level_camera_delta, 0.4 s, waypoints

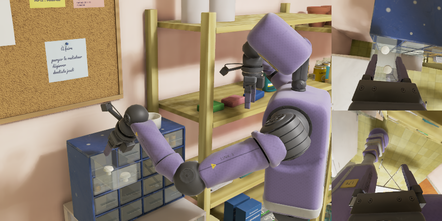R 280 358 1179, 0 100 0, 41 0 91, 68. L -158 450 1006, -43 75 49, 75 0 66, 42. Camera 779, 0 31 95, 100 1 0

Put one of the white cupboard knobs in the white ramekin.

R500500500 L476578525499498500500
